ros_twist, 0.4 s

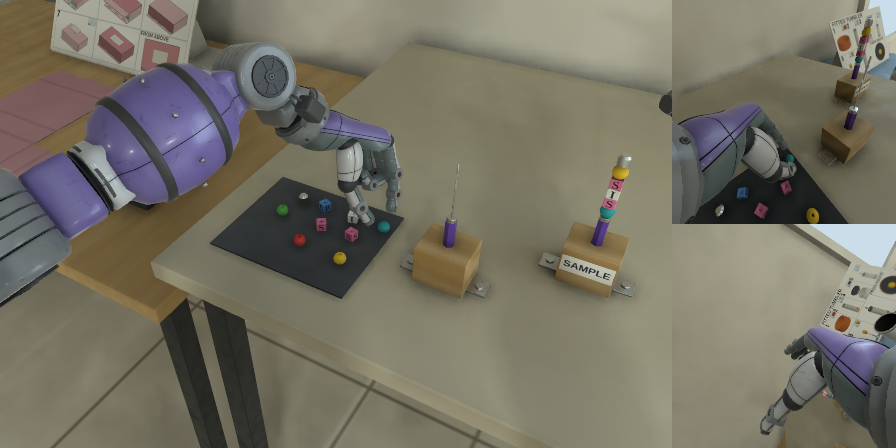R 488 -339 334, 78 61 12, 62 -78 -10, 96, tips 15 -12 123, 21 106 124, 4 106 125, -13 107 122. L 689 -68 39, -21 -31 -93, -87 49 3, 13, tips 15 -27 124, 15 -66 126, 7 -44 75, -10 -40 66. Camera 130 -214 500, 72 26 -64, 32 -95 -3

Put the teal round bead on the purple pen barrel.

right_twist: {linear: {x: 0.000, y: 0.000, z: 0.000}, angular: {x: 0.00, y: 0.00, z: 0.00}}
right_gripper: {position: 0.096}
right_thumb: {thumb_x: 0.000, thumb_y: 0.000, thumb_z: 0.000}
right_index: {index_x: 0.000, index_y: 0.000, index_z: 0.000}
right_middle: {middle_x: 0.000, middle_y: 0.000, middle_z: 0.000}
right_ring: {ring_x: 0.000, ring_y: 0.000, ring_z: 0.000}
left_twist: {linear: {x: 0.006, y: -0.005, z: -0.021}, angular: {x: 0.00, y: 0.01, z: -0.02}}
left_gripper: {position: 0.013}
left_thumb: {thumb_x: 0.000, thumb_y: 0.000, thumb_z: 0.000}
left_index: {index_x: 0.000, index_y: 0.000, index_z: 0.000}
left_middle: {middle_x: 0.000, middle_y: 0.000, middle_z: 0.000}
left_ring: {ring_x: 0.000, ring_y: 0.000, ring_z: 0.000}
